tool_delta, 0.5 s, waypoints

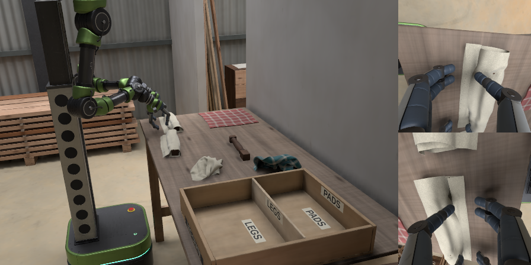R -231 651 1890, 24 97 5, -95 25 -20, 36, tips 0 -27 145, 12 26 146, -12 26 147. L -266 651 2054, 24 97 5, 95 -24 20, 35, tips 0 27 145, 12 -26 147, -12 -26 147. Base. Camera 685, -2 35 94, 100 4 0

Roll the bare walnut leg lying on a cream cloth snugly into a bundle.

R500479497527500500501t500500500i500500500m500500499 L499521497473500501501t500501500i500499500m500499500 B500500500
